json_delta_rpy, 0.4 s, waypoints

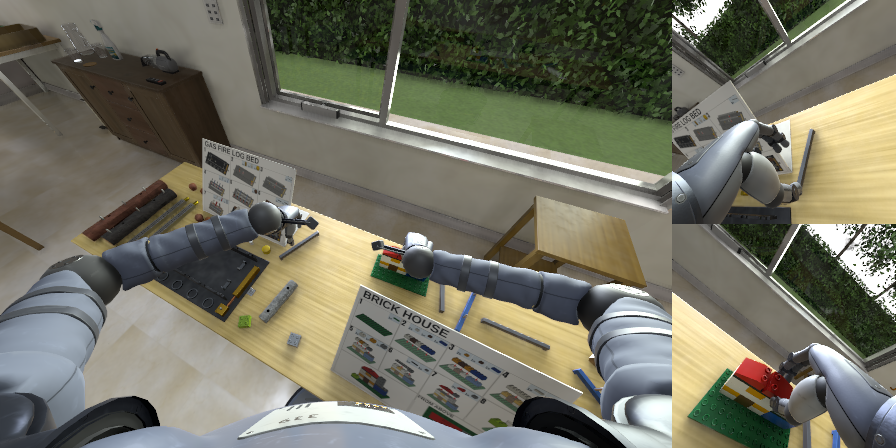R 518 -224 113, 13 -5 -99, 91 -38 14, 25, tips 16 26 124, 24 66 126, 8 66 125, -10 43 56, -22 41 51. L 563 131 168, 0 0 -100, -99 11 0, 54, tips 15 -12 124, 24 -81 126, 6 -81 125, -10 -40 66, -21 -39 60. Base. Head 0 52. Camera 125 0 766, 62 0 -78, 0 -100 0

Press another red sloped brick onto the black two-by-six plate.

{"right": {"position": {"x": 6.0, "y": 0.3, "z": -3.6}, "rotation": {"roll": 0.6, "pitch": 1.6, "yaw": 0.0}, "grip": 0.10, "thumb": {"thumb_x": 3.7, "thumb_y": 39.1, "thumb_z": -17.9}, "index": {"index_x": -3.4, "index_y": -20.9, "index_z": -7.9}, "middle": {"middle_x": -1.9, "middle_y": -19.1, "middle_z": -9.0}, "ring": {"ring_x": -0.2, "ring_y": -0.3, "ring_z": 0.1}, "little": {"little_x": 0.6, "little_y": -0.4, "little_z": 0.2}}, "left": {"position": {"x": 0.2, "y": 0.0, "z": -0.1}, "grip": 0.57, "thumb": {"thumb_x": 0.1, "thumb_y": -0.1, "thumb_z": 0.0}, "index": {"index_x": 0.0, "index_y": -0.9, "index_z": 0.0}, "middle": {"middle_x": 0.0, "middle_y": 0.2, "middle_z": -0.1}, "ring": {"ring_x": -0.1, "ring_y": -0.2, "ring_z": -0.7}, "little": {"little_x": 0.6, "little_y": -0.7, "little_z": 0.0}}}
